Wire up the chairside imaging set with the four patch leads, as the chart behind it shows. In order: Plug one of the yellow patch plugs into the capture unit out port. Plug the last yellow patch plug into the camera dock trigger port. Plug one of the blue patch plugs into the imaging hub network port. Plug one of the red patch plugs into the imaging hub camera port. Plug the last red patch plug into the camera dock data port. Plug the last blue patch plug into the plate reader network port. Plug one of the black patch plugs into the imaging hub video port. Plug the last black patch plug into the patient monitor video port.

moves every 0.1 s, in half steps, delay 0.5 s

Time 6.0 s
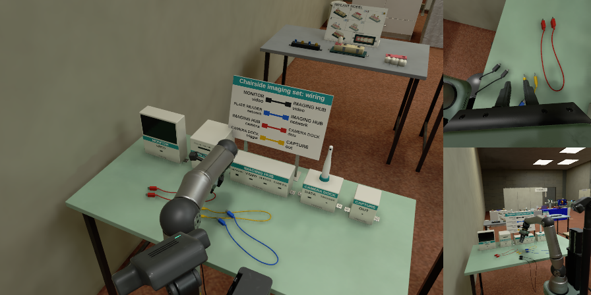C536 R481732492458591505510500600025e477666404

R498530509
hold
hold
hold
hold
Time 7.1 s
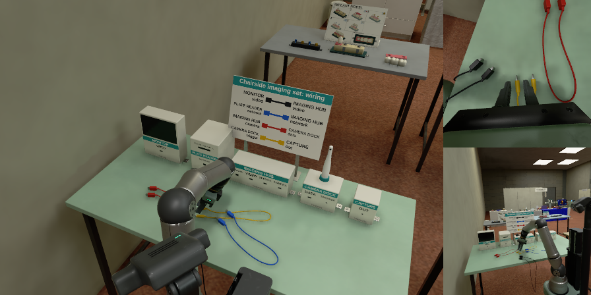C536 R479755498458591503507500600025e473670418

R500510500
R500508500
hold
hold
R500502500500500500492
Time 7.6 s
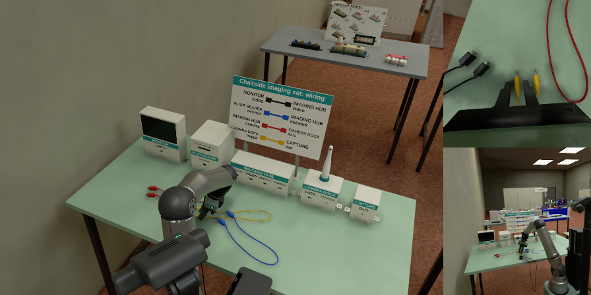C536 R481764498458591503508500600025e473672421

R500498500500500500485
hold
R498500499
hold
hold
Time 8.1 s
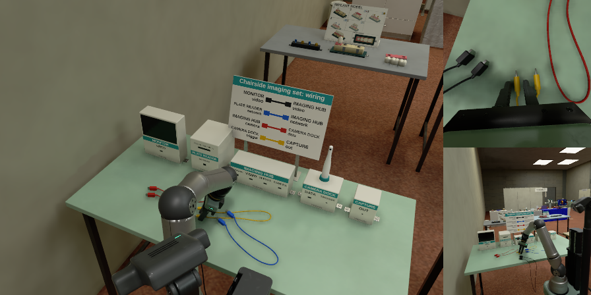C536 R481765498458591503508500600022e473672422

hold
hold
R499474502500502500494
R498444503500504500494
R493416502500510500495
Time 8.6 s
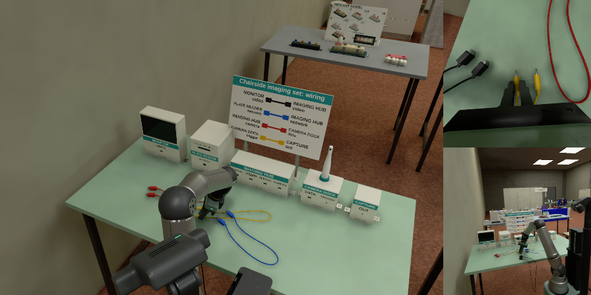C536 R481765498458591503508500600011e473672422

R488400503500516500500
R482394504500520500500
R481396505500522500500
R481398505499524502500
R481398505499526502500
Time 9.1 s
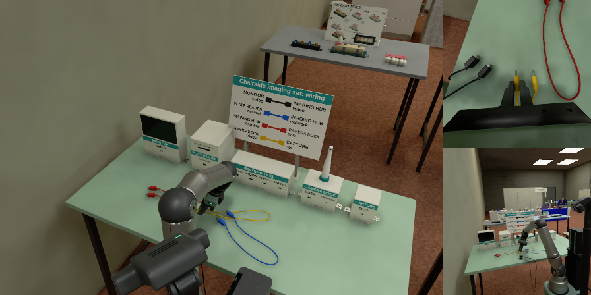C536 R481757498458591505511500599011e474671419

R480400507500528500500
R480400507500528500500
R482400507500528500500
R481400505500528500500
R481402505500526500500
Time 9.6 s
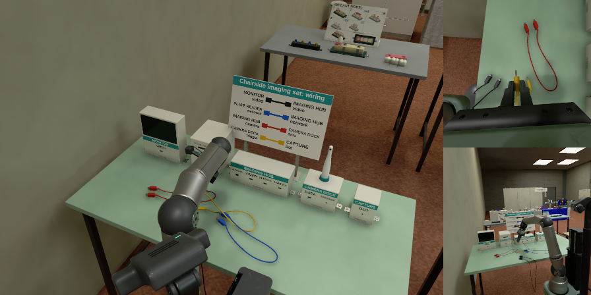C536 R476728499460591513532500595011e476666406

R480402507499526502500
R480400507499526502500
R481398505500524500500
R482394507500520500500
R481396508502518501500
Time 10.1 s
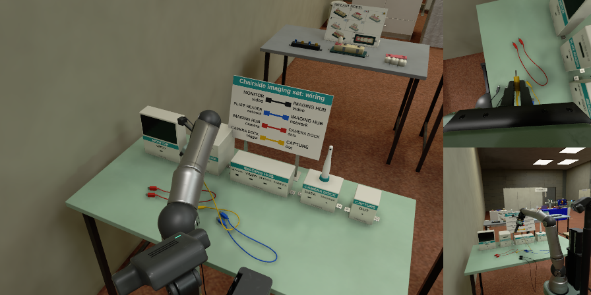C536 R471700501465591524556500583011e477665400

R482418507502512501500
R488440503
R495470504
hold
hold
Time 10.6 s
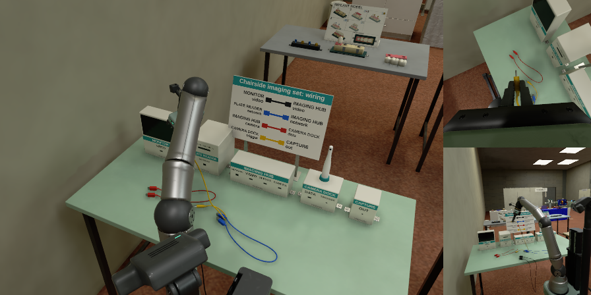C536 R465671502471591531573500568011e473667408

hold
hold
hold
hold
hold
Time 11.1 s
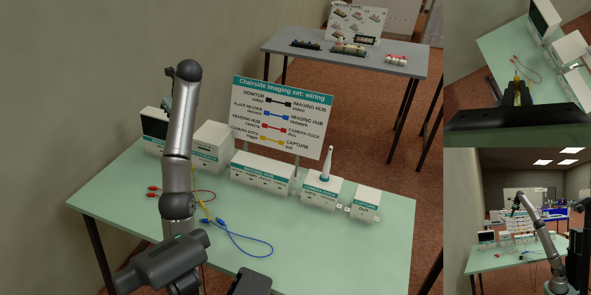C536 R463660503472590532576500565011e473672422

hold
hold
hold
R509476492510500510500
R518448483521500519500
